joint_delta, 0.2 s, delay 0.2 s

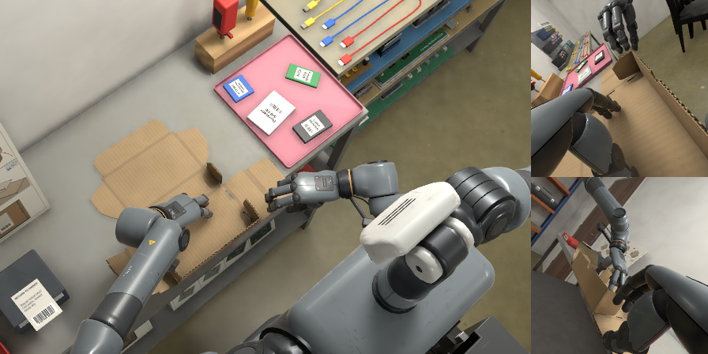R joints -23 60 -42 115 3 19 19, 340 -140 49, 35 47 -81, 49 65 59, 38, tips 17 17 123, 26 72 125, 6 71 125, -13 40 67. L joints 40 51 -75 107 73 -35 -30, 441 43 17, 1 -3 -100, -8 100 -3, 96, tips 17 13 122, 29 -106 123, 6 -108 124, -13 -40 67. Torso joints 797. Camera 49 386 1544, 22 -33 -92, -66 -74 11

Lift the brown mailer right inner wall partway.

R569422462310523702474496t500504500i500499500m500499500r500500501 L503487491485488486515500t501498501i500500500m500501501r500500500
